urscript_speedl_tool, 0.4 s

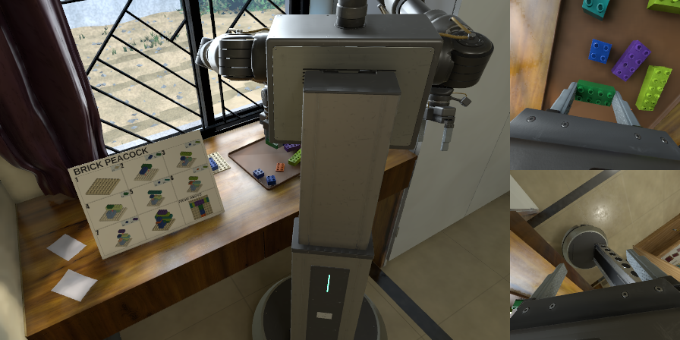R 538 708 990, -6 94 -35, 23 -33 -92, 110. L 34 873 1278, 0 100 1, 70 0 -72, 62. Base. Camera 924, -3 63 78, 100 5 0

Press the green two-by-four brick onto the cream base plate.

speedl(in_tool([0.000, 0.000, 0.000, 0.00, 0.00, 0.00]), a=5) # right
rq_move(0) # right
speedl(in_tool([-0.098, -0.066, -0.065, 0.01, -0.01, -0.57]), a=5) # left
rq_move(133) # left
set_base([0.000, 0.000, 0.000])
